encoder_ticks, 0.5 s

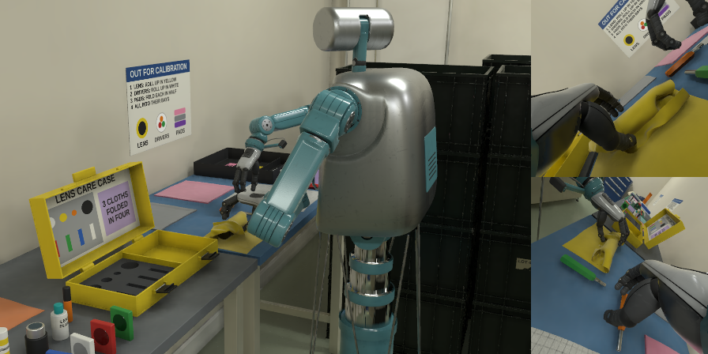R joints 73 44 -84 102 88 -49 -29, 448 -104 893, 0 0 -100, 17 99 0, 44, tips 15 18 124, 21 76 125, 4 76 125. L joints 25 38 -81 127 -46 -85 86, 387 113 859, 55 1 -83, -83 -1 -55, 50, tips 15 -15 124, 21 -80 126, 4 -79 125. Torso joints 325. Base. Camera -390 1664 1462, 39 -88 -26, -92 -40 1
2873,2549,1092,3209,3054,1485,1715,44,15,18,124,21,76,125,4,76,125,2338,2475,1122,3489,1524,1083,3030,50,15,-15,124,21,-80,126,4,-79,125,325,0,0,2048

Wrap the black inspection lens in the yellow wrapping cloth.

2873,2549,1092,3209,3054,1485,1715,44,15,18,124,21,76,125,4,76,125,2374,2476,1191,3559,1725,1041,2937,63,15,-8,124,21,-85,126,4,-85,125,325,0,0,2048
